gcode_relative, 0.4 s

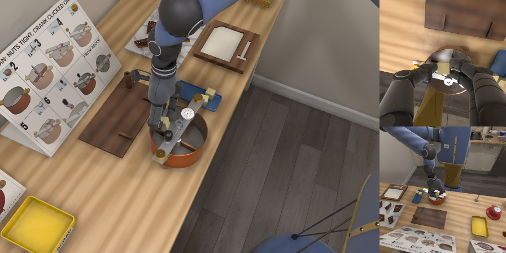R 747 27 141, -3 12 -99, 21 -97 -12, 26, tips 0 -23 176, 15 24 178, -15 27 178. Camera 467 454 901, 22 -50 -84, -86 -50 7

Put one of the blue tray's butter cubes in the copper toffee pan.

G91 G1 X-0.4 Y0.1 Z-22.1 A2.0 B0.1 C0.5 S10.6
